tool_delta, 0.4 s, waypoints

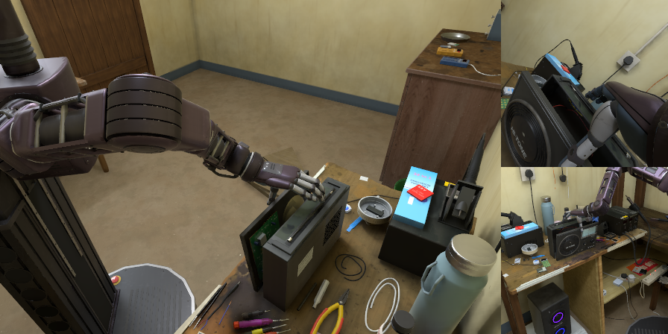R 88 482 519, 42 90 -9, 88 -43 -18, 81, tips 12 -27 94, 17 91 104, 3 95 102, -11 95 100, -22 88 86. Camera 1422, -2 60 80, 100 4 0

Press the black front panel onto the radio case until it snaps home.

R478515515503490522500t501506504i500503498m500500500r500500500l499502498
